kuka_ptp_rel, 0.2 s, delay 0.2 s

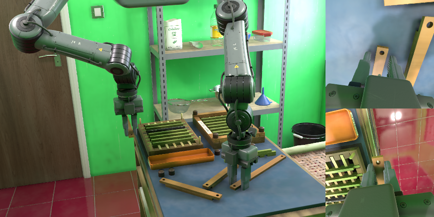R joints 46 38 -96 112 -69 -44 157, 250 -149 115, 0 0 -100, 0 -100 0, 19. L joints 56 -3 -109 18 -53 3 58, 533 133 24, 0 0 -100, -87 -50 0, 35. Torso joints 693. Base. Camera 1414 -254 594, -93 18 -33, 21 98 -5

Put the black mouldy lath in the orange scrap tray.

R: PTP_REL {A1 -0.06, A2 0.17, A3 -0.06, A4 0.15, A5 0.02, A6 -0.05, A7 0.00}
R: GRIP(0.0)
L: PTP_REL {A1 1.68, A2 7.03, A3 3.26, A4 14.96, A5 -2.05, A6 -6.66, A7 3.59}
